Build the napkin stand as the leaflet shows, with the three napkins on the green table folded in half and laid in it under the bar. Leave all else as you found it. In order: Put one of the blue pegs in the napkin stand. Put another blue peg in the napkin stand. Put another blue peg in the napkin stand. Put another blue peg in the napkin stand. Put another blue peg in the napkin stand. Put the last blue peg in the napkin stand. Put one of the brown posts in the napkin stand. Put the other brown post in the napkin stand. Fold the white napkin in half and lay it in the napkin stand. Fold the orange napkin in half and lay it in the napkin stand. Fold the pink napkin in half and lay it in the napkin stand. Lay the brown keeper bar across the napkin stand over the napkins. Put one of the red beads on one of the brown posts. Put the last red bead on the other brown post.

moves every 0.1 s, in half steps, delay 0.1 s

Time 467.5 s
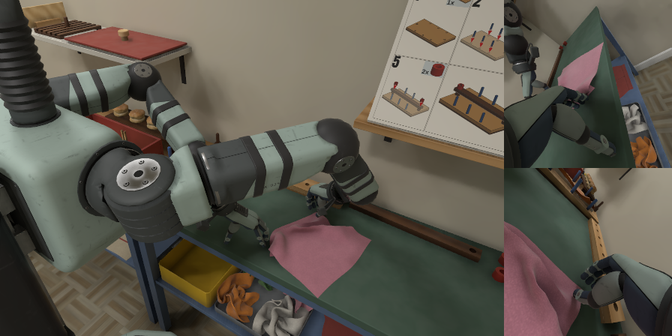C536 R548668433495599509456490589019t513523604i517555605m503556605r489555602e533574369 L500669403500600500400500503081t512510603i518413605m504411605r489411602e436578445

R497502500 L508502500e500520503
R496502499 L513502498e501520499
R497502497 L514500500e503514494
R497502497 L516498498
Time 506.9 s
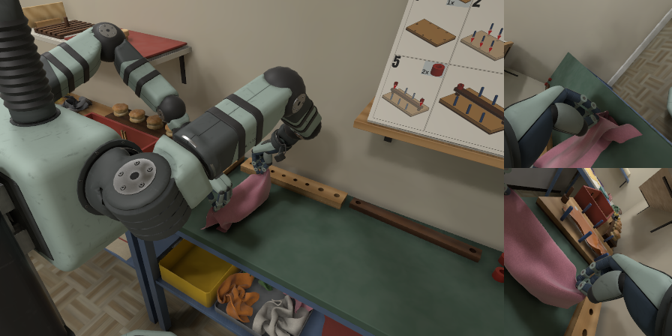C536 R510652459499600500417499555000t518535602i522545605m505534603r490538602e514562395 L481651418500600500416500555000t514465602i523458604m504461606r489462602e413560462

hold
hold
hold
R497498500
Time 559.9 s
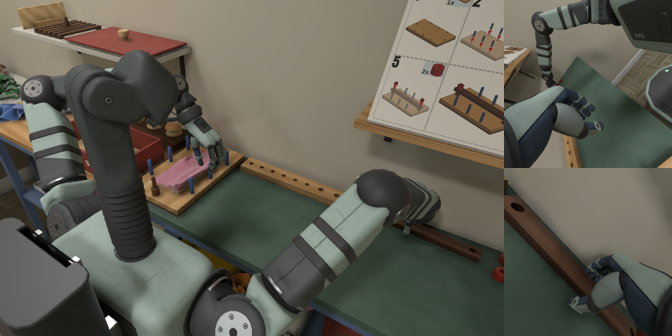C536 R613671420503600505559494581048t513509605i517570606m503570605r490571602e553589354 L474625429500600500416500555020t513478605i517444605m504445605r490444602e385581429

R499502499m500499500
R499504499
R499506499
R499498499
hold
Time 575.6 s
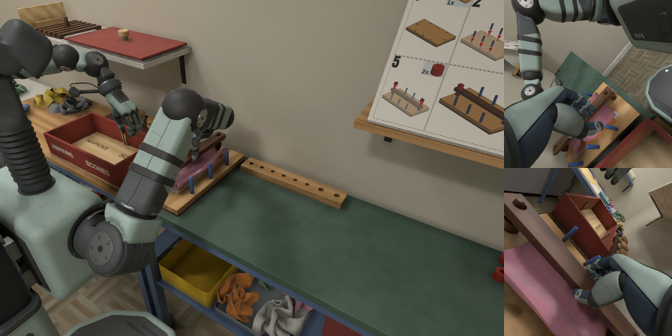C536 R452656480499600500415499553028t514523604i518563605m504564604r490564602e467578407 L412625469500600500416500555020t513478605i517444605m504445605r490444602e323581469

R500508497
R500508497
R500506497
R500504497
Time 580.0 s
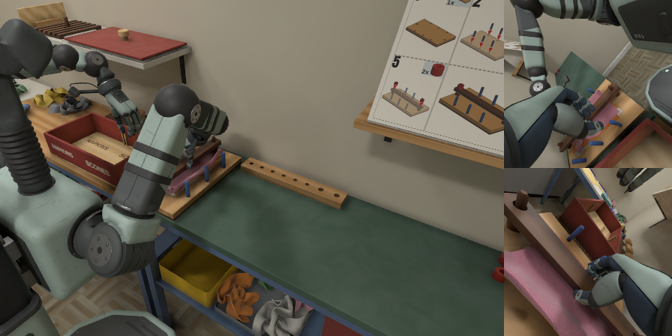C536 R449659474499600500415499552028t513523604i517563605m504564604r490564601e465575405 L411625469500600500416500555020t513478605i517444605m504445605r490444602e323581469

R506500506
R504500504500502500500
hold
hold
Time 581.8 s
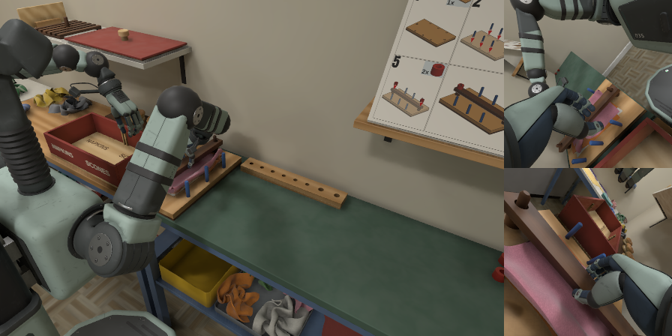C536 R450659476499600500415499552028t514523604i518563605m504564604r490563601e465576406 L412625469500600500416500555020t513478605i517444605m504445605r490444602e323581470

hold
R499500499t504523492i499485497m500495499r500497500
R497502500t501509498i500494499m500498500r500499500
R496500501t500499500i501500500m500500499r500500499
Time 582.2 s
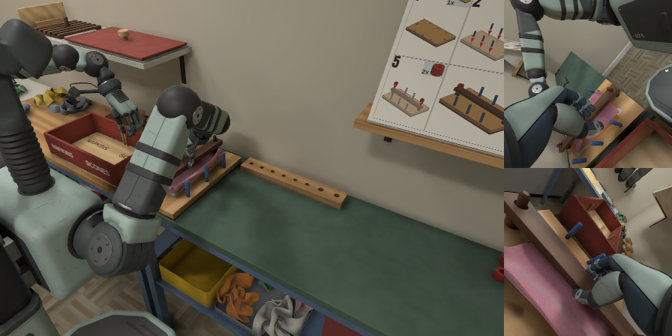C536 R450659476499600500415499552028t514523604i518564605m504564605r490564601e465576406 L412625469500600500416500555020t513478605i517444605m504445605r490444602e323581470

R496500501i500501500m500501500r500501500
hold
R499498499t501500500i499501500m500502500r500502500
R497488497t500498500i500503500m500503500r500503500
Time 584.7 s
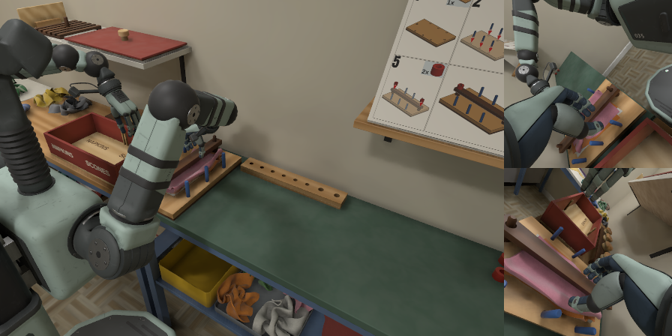C536 R462643469497600504433495574045t513510605i518568605m504569605r490569602e467566388 L412625469500600500416500555020t513478605i517444605m504445605r490444602e323581470

R555498467504534501500
R555498470504534501500
R552500473504534501500
R552502473504536501500
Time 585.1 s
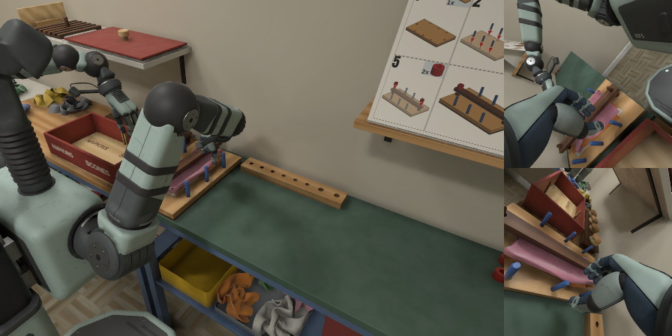C536 R474643463496600509455491589045t513510605i518568605m504569605r490569602e468564379 L412625469500600500416500555020t513478605i517444605m504445605r490444602e323581470

R551502475506536500500
R551504477506536500500
R551504477506536500500
R551504477506536500500
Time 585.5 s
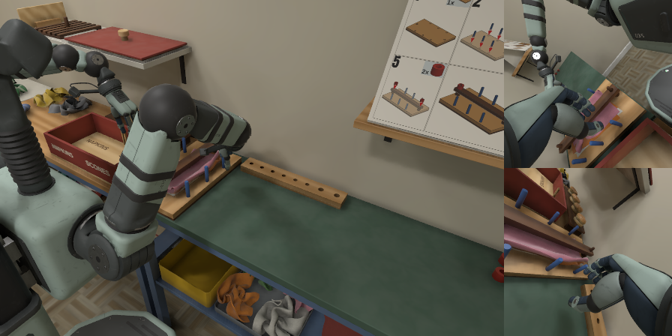C536 R486644458499599513481487597045t513510605i518568605m504569605r490569602e467563373 L412625469500600500416500555020t513478605i517444605m504445605r490444602e323581470

R551504477506536500500
R551504477506536500500
R551504477506536500500
R551506477506536500500
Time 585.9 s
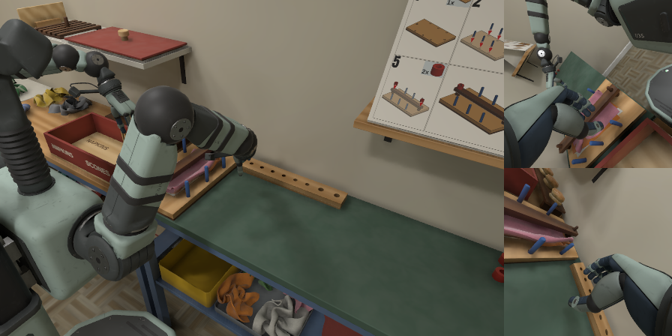C536 R498645453503598518509482598045t513510605i518568605m504569605r490569602e467562370 L412625469500600500416500555020t513478605i517444605m504445605r490444602e323581470

R552506479506536500500
R554506477506536500500
R552508476504536499500
R555510476503534500500
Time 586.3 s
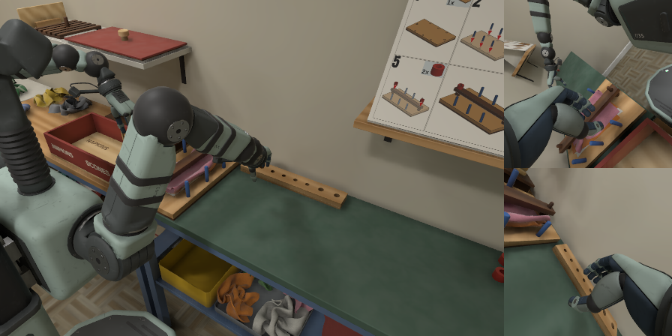C536 R510646449508598520536478591045t513510605i518568605m504569605r490569602e467562370 L412625469500600500416500555020t513478605i517444605m504445605r490444602e323581470

R555510476501534499500
R554512477501532499500
R549512479501530499500
R545512480500526500500
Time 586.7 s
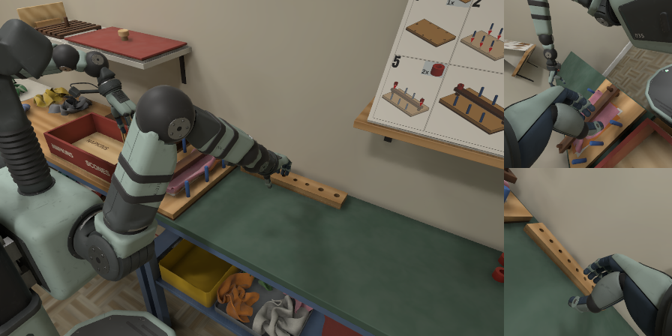C536 R522649444514597519557477579045t513510605i518568605m504569605r490569602e468563374 L412625469500600500416500555020t513478605i517444605m504445605r490444602e323581470

R541510482500522500500
R534508486501520499500
R525506489501516499500
R518502490501512499500
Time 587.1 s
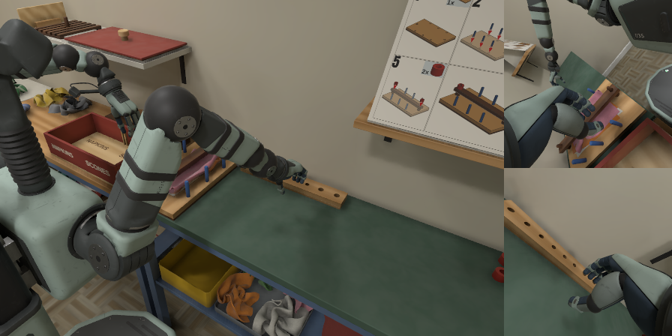C536 R531652440517597517569476568045t513510605i518568605m504569605r490569602e469564377 L412625469500600500416500555020t513478605i517444605m504445605r490444602e323581470

R513502493500508500500
hold
R501500499
hold
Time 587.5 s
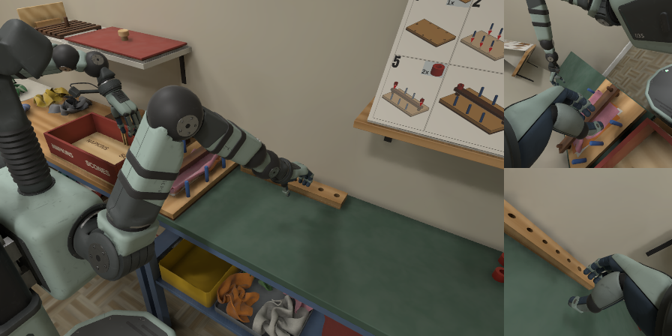C536 R534652439518597516572476565045t513510605i518568605m504569605r490569602e470565378 L412625469500600500416500555020t513478605i517444605m504445605r490444602e323581470

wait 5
R497498500
hold
hold
hold
Ri500501500
Rt500495501i501506501m500503501r500494499
Rt500488501i501513501m500510501r500478490
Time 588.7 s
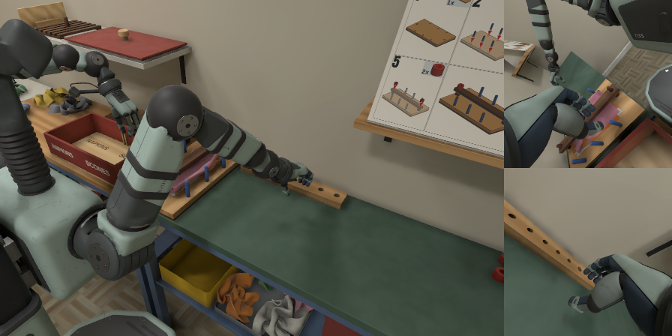C536 R534652440518597516572476565046t513510605i518569606m504569605r490569602e470565378 L412625469500600500416500555020t513478605i517444605m504445605r490444602e323581470

Rt500483499i502518499m501517500r501469474
Rt500485498i501512499m502517499r502472462
Ri501508498r502486465
hold
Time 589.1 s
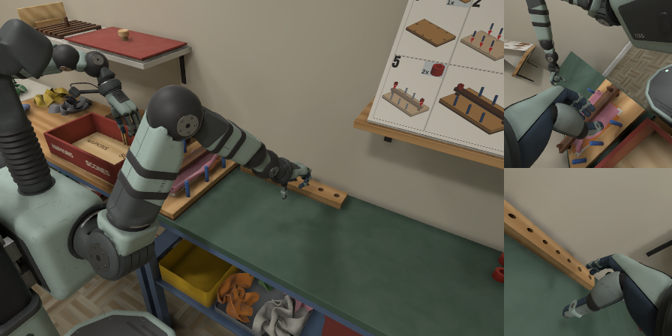C536 R534652440518597516572476565080t512492604i519586605m505586606r491535570e470565378 L412625469500600500416500555020t513478605i517444605m504445605r490444602e323581470

Rr500500492
Rm500501500r500501497
Rt500499500 B500498500
Rr500500499 B500492500
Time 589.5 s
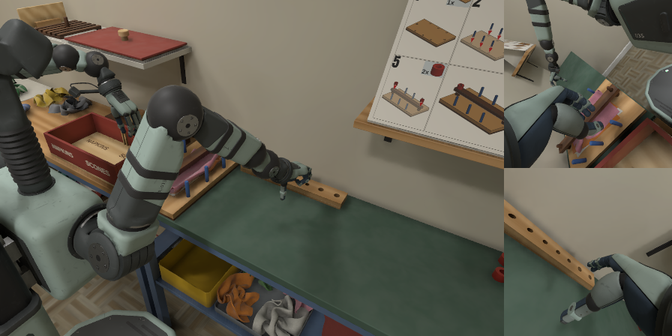C536 R534652440518597516572476565080t512490603i520589604m506589605r492534556e470565378 L412625469500600500416500555020t513478605i517444605m504445605r490444602e323581469

B500483500
B500473500
B500465500
B500457500
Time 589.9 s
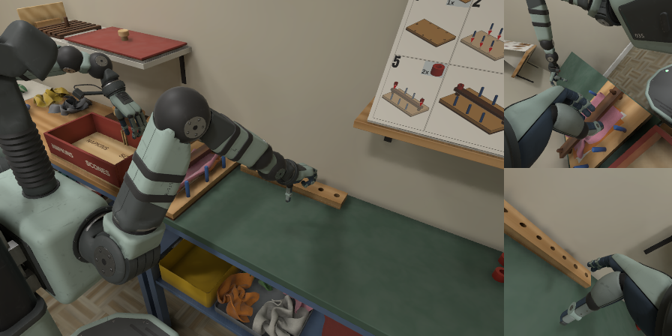C536 R541652435518597516572476565080t512489603i520589604m506589605r492534555e479565372 L419625465500600499416501554020t513478605i517444605m504445605r490444602e332581463

B501450500
B501444501
B500440501
R501500496 B500437500
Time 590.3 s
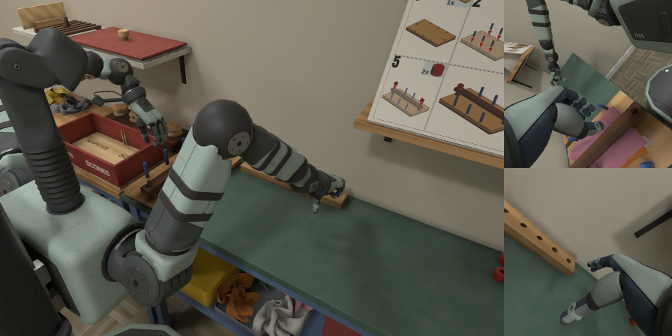C536 R560652423518597516572476565080t512489603i520589604m506589605r492534555e499565359 L438625452500600499416500554020t513478605i517444605m504445605r490444602e352581450

B501434500
B501432500
B500431500
B500433500
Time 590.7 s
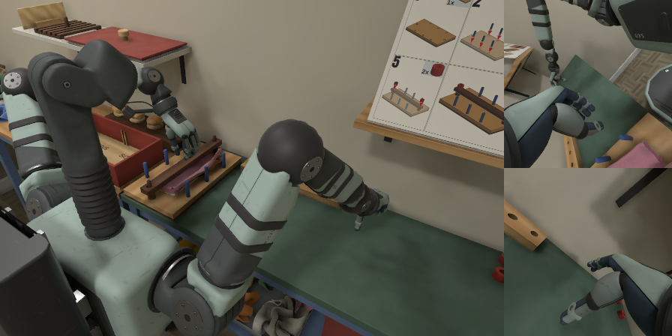C536 R585652407518597516572476565080t512489603i520589604m506589605r492534555e525565343 L463625436500600500416500554020t513478605i517444605m504445605r490444602e378581434

B501436500
B501439500
B500443501
B500449501
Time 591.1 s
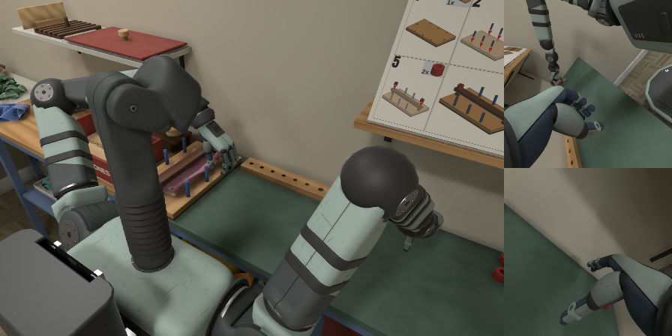C536 R609652391518597516572476565080t512489603i520589604m506589605r492534555e548565328 L487625421500600500416500554020t513478605i517444605m504445605r490444602e401581419

B500456500
B500463500
B500471500
B500480500
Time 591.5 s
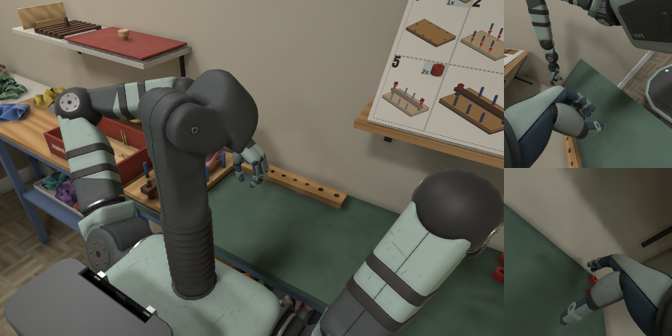C536 R625652381518597516572476565080t512489603i520589604m506589605r492534555e562565319 L503625411500600500416500554020t513478605i517444605m504445605r490444602e415581410

B500490500
hold
hold
hold
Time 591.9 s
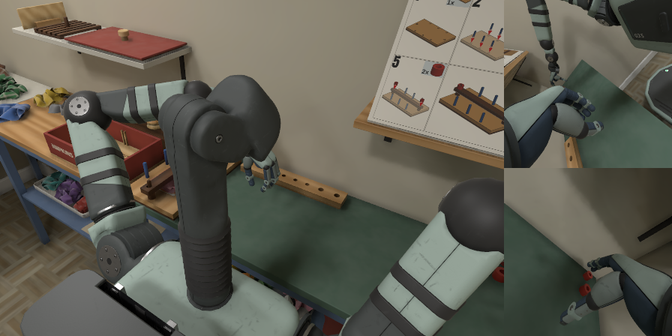C536 R628652379518597516572476565080t512489603i520589604m506589605r492534555e564565318 L506625409500600500416500554020t513478605i517444605m504445605r490444602e417581409

hold
hold
R504502499t500505501i500497501m500497500
R510504499499502501500t500508501i500494501m500494500
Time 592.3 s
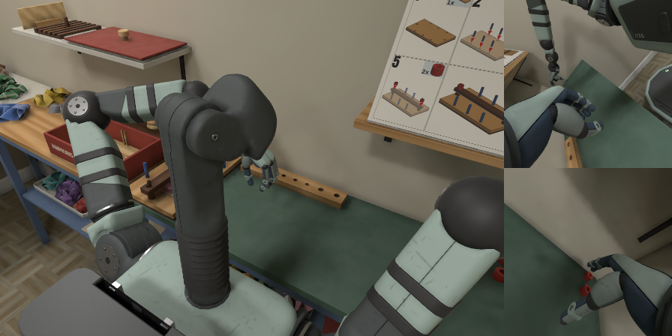C536 R628652379518597516572476565080t512489603i520589604m506589605r492534555e564565318 L506625409500600500416500554020t513478605i517444605m504445605r490444602e417581409

R518506499497502503500t500511501i500491501m500491500
R525510500496502504500t500510501i500490500m500489500
R531514500496504507500i500490500m500489500
R537516500494504508500t500504499i500490500m500489500
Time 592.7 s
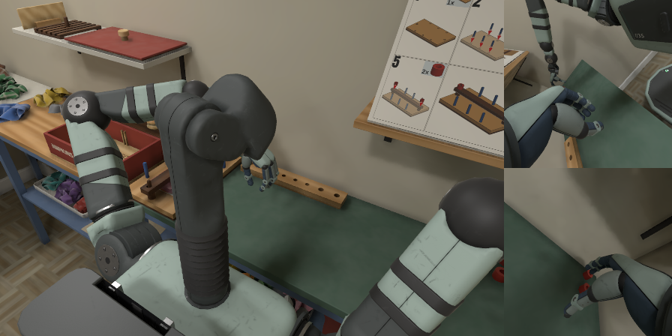C536 R633654380515598513574480564063t512502606i520578605m505578605r492534555e568567320 L506625409500600500416500554020t513478605i517444605m504445605r490444602e417581409

R542518500493504507500t500504498i500496500m500495500
R548522500493506507500t500506499i500496500m500495500
R548522500493506510500t500501500m500498500
R544520502493504510500t501511500i500492500m500492499r500500499
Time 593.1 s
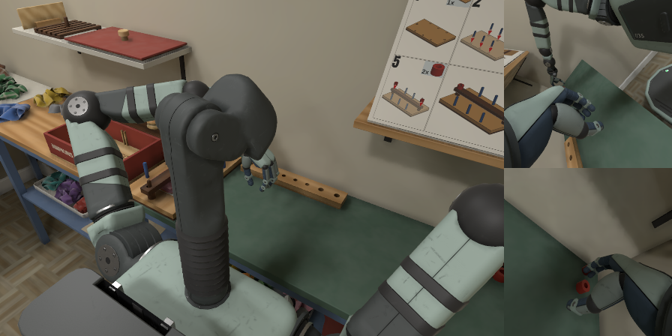C536 R642659380509599507577488562050t513507604i520571605m505570605r492534555e576574324 L506625409500600500416500554020t513478605i517444605m504445605r490444602e417581409

R538516502493504507500t500502500i500498500m500498500r500500501
R533514502494504506500t500505500i500498500m500497500r500500501
R527510502494502506500t500499500i500502500m500502500
R521508501497502506500
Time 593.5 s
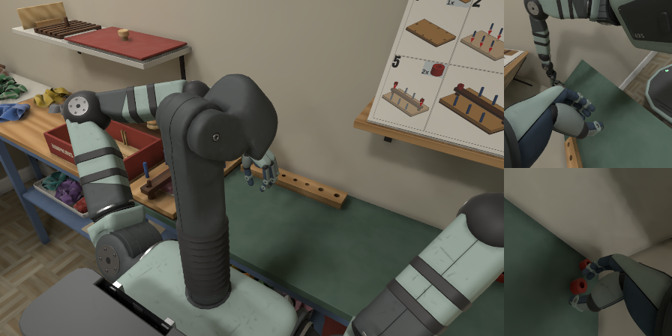C536 R651663380503600502580497560041t513512605i520567606m505566605r492534556e581580327 L506625409500600500416500554020t513478605i517444605m504445605r490444602e417581409

R516506501499502504500t500499500
R511504500
hold
hold
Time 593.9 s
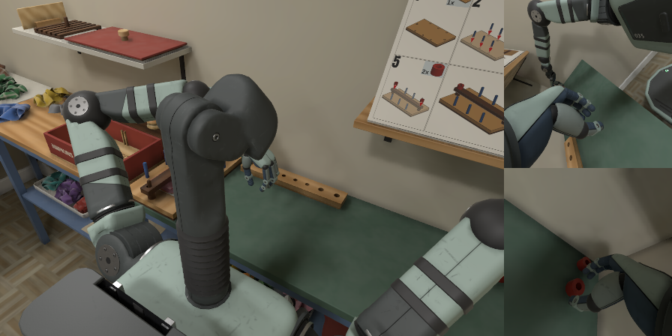C536 R654665381500600501580500560043t513511605i520568606m505568605r492534556e583582328 L506625409500600500416500554020t513478605i517444605m504445605r490444602e417581409

hold
hold
R499502499
R499506499499500501500
R499512496
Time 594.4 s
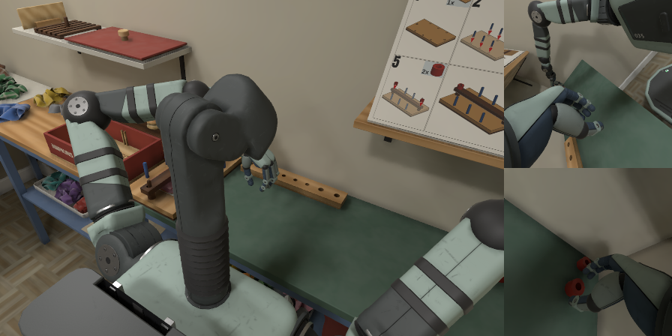C536 R654665381500600500580500560044t513511605i520568606m505568605r492534556e583582329 L506625409500600500416500554020t513478605i517444605m504445605r490444602e417581409

R499514496
R499514499
R499514499
R499510499
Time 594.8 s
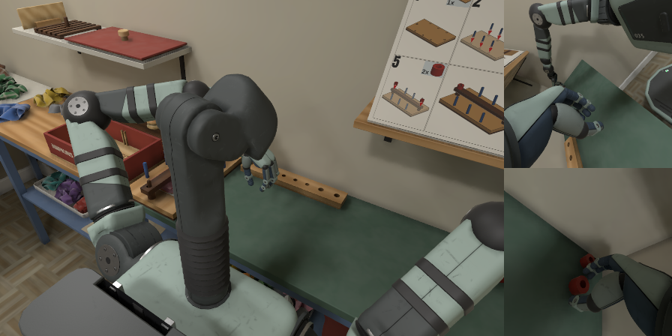C536 R654669380499600500580501560044t513511605i520568606m505568605r492534556e584584329 L506625409500600500416500554020t513478605i517444605m504445605r490444602e417581409

R499506499
hold
hold
R497498500
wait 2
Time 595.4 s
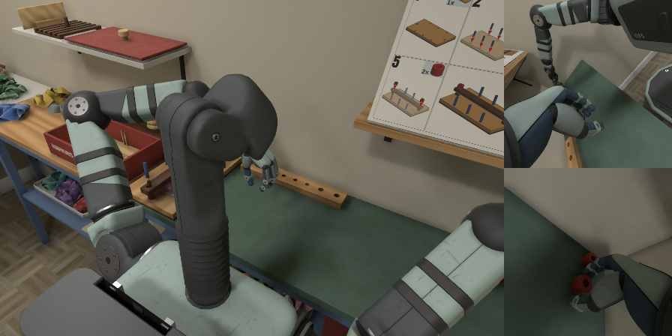C536 R654670380499600500580500560044t513511605i520568606m505568605r492534556e585584329 L506625409500600500416500554020t513478605i517444605m504445605r490444602e417581409

hold
Rt500504500i500497500m500497500
Rt500505500i500495500m500495500
Rt500505500i500495500
Rt500505500i500494500m500495500
Rt500504500i500494500m500495500
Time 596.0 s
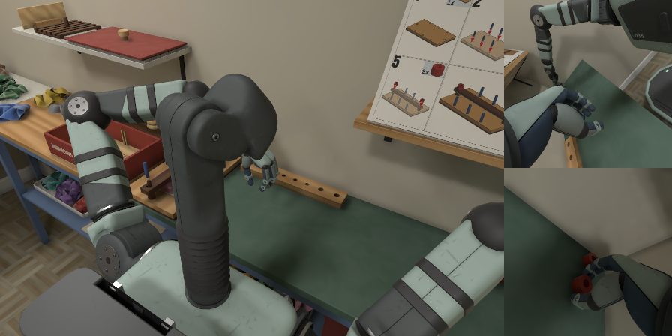C536 R654670380499600500580500560033t513516605i520562606m505562605r492534556e585584329 L506625409500600500416500554020t513478605i517444605m504445605r490444602e417581409

Rt500504500i500494500m500495500
Rt500505500i500494500m500495500
Rt500505500i500494500m500495500
Rt499500500m500495500
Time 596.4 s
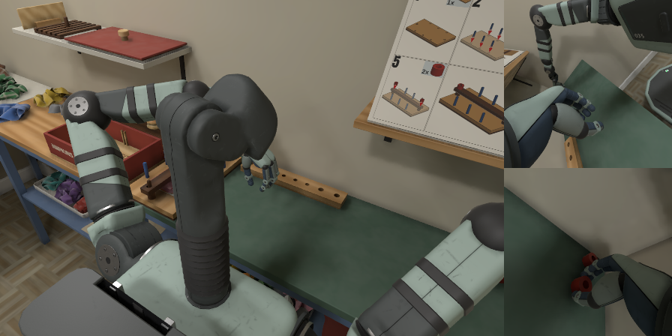C536 R654670380499600500580500560024t513520605i520556606m505557605r492534556e585584329 L506625409500600500416500554020t513478605i517444605m504445605r490444602e417581409

Rt500508498i500496499m500497499r500500499
Rt501518495i499493497m500494497r500500497
Rt503526491i499490496m499492496
Rt502524492m499491496
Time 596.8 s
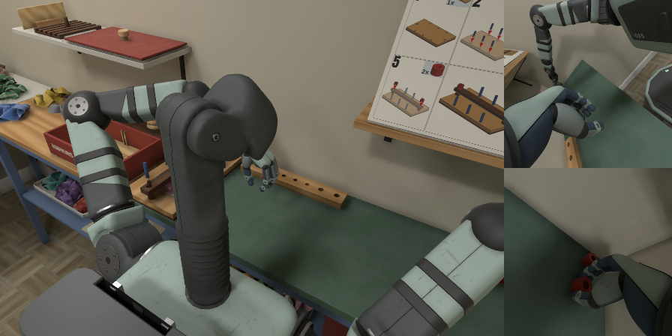C536 R654670380499600500580500560021t513522604i520554605m505556605r492534554e585584329 L506625409500600500416500554020t513478605i517444605m504445605r490444602e417581409

Ri498488496m499489495r500500498
Rr500500498
Rm500488496r500500498
hold
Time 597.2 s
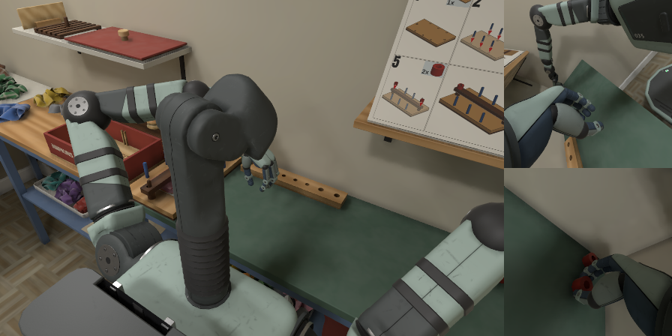C536 R654670380499600500580500560019t513522604i520554605m504556605r492534551e585584329 L506625409500600500416500554020t513478605i517444605m504445605r490444602e417581409

Rr500500498
hold
hold
Rr500501498
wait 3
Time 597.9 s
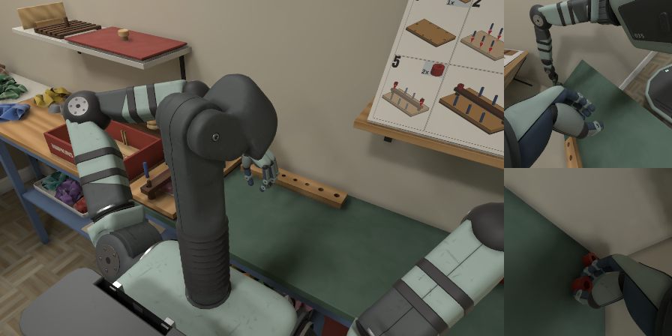C536 R654670380499600500580500560020t513522604i520554605m504556605r492535548e585584329 L506625409500600500416500554020t513478605i517444605m504445605r490444602e417581409

R497492497t503523492r500501499
R496484499
R490478499500500497500
R484474499501498496500
R476472499503496497500
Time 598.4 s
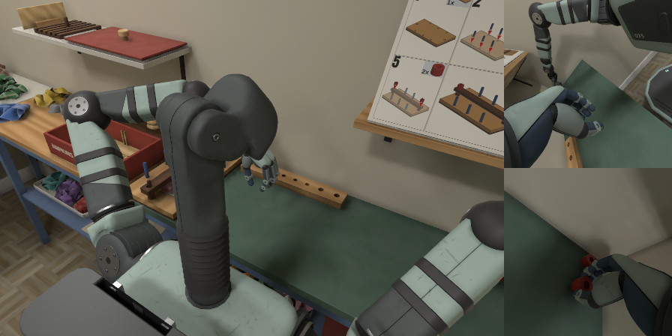C536 R653667380501600500580499560020t513522604i520554605m504556605r492536547e582581328 L506625409500600500416500554020t513478605i517444605m504445605r490444602e417581409

R467474498504494496500
R459474498506492494500
R452474497507490493500
R451474498507490493500
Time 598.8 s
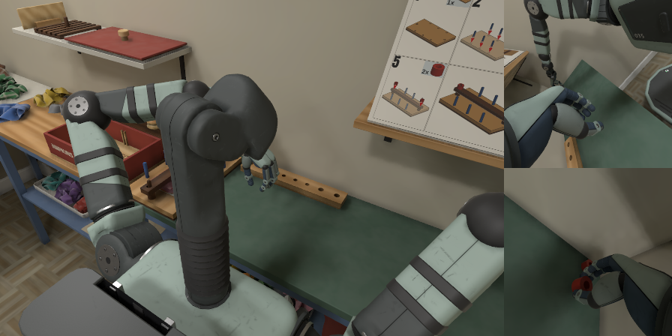C536 R645661380504600504577494564020t513522604i520554605m504556605r492536547e577574324 L506625409500600500416500554020t513478605i517444605m504445605r490444602e417581409

R450474501507490493500
R452476503507490493500
R456478504507490493500
R462480504506490494500
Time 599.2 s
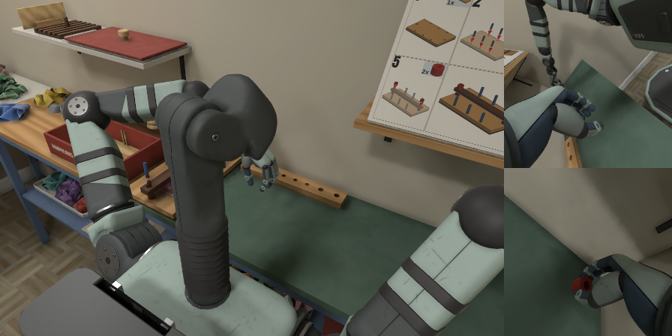C536 R635656381510599510571486569020t513522604i520554605m504556605r492536547e570569320 L506625409500600500416500554020t513478605i517444605m504445605r490444602e417581409

R466482503504492496500
R472486500504494496500
R477488500504494496500
R483490500503496497500
